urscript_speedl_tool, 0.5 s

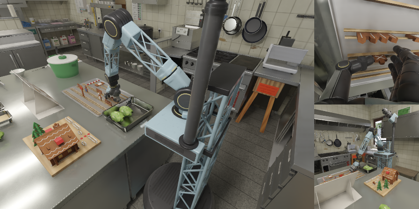R -344 772 1165, -8 96 28, -79 -23 57, 51, tips 0 8 162, 30 82 178, 0 83 178, -30 83 178. Base. Camera 794, 2 57 82, 100 -3 0

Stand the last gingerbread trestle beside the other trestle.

speedl(in_tool([0.000, 0.003, 0.002, 0.00, 0.00, 0.00]), a=5)
rq_move(178)
set_thumb([0.000, -0.004, 0.006])
set_index([0.000, 0.000, 0.000])
set_middle([0.000, -0.015, 0.004])
set_ring([0.000, 0.000, 0.000])
set_base([0.000, 0.000, 0.000])
